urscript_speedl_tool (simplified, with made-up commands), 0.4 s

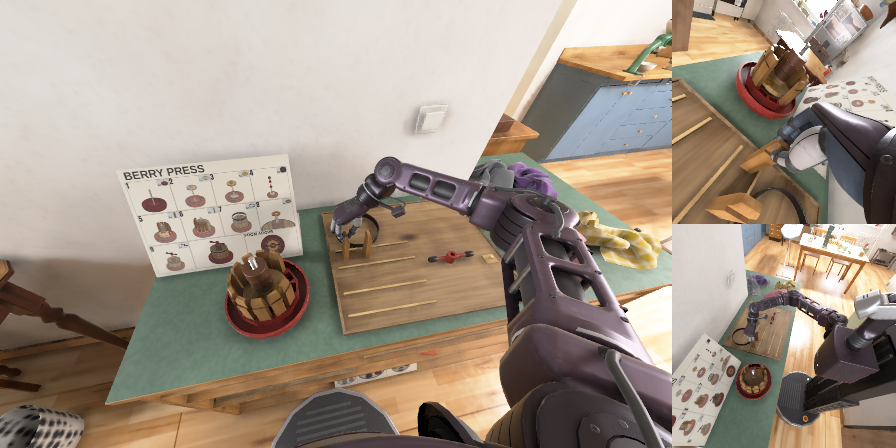R 24 462 382, -6 100 -2, -96 -6 -26, 5, tips 13 30 104, 20 48 105, 6 48 104, -8 36 47, -18 35 43. Base. Camera 1381, 0 74 68, 100 0 0

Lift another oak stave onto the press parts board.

speedl(in_tool([0.000, -0.003, 0.007, -0.02, 0.00, 0.00]), a=5)
rq_move(255)
set_thumb([0.000, 0.000, 0.000])
set_index([0.000, 0.000, 0.000])
set_middle([0.000, 0.000, 0.000])
set_ring([0.000, 0.000, 0.000])
set_little([0.000, 0.000, 0.000])
set_base([0.000, 0.000, 0.000])
